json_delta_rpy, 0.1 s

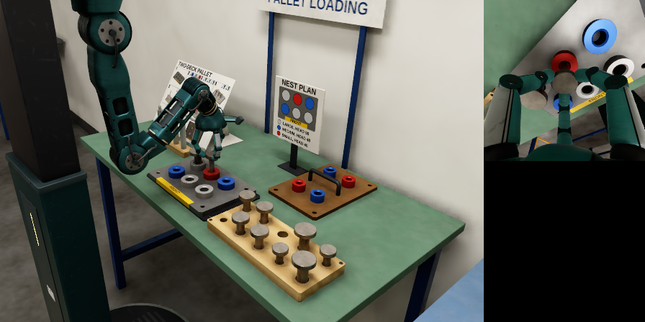R 382 -22 927, 0 1 -100, -97 -25 0, 33, tips 0 -25 152, 22 13 151, -21 12 151. Base. Camera -387 -977 1511, 62 65 -45, 73 -68 1

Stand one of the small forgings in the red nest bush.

{"arm": {"position": {"x": 1.1, "y": -0.4, "z": -6.5}, "grip": 0.13}}
